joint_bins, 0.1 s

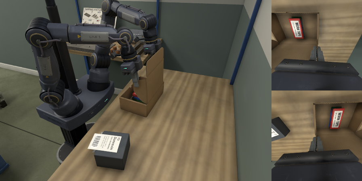R joints -36 24 -3 84 -23 73 34, 474 -45 1025, 23 1 -97, -7 100 0, 2. L joints -24 13 -8 90 -21 71 16, 473 181 1027, 22 -1 -97, 7 100 0, 2. Torso joints 408. Base. Camera 809 -653 1471, -40 72 -57, 88 47 -3

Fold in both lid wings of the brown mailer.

121 123 125 140 119 118 148 0 123 121 128 141 120 116 147 0 128 128 128 128
